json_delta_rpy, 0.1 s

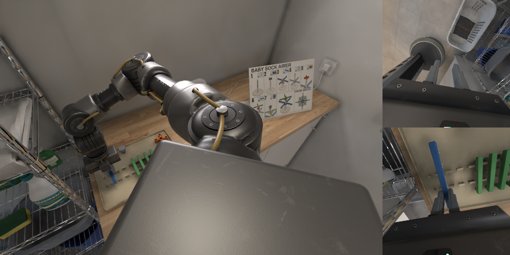R 485 -339 988, 0 0 -100, -67 -74 0, 11. L 372 190 1024, 0 0 -100, 87 -50 0, 32. Head -74 46. Camera 73 -76 1625, 19 -67 -72, -96 -28 0

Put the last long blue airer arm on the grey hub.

{"right": {"position": {"x": -17.4, "y": -21.0, "z": 6.6}, "rotation": {"roll": 0.0, "pitch": -0.1, "yaw": 0.5}, "grip": 0.00}}
